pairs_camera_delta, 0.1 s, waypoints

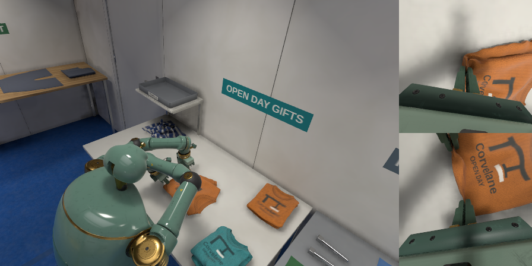R -184 272 1291, 35 63 70, 61 41 -68, 3. L -74 226 1364, 7 82 57, 62 41 -67, 5. Base. Camera 997, 5 -82 -56

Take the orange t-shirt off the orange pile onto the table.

R: position x=-1 y=+2 z=+2 grip=-1 | L: position x=-1 y=+1 z=+2 rotation rx=+0.1 ry=+0.1 rz=+0.0 grip=-1 | base forward=+0 left=+0 turn_left=+0.0
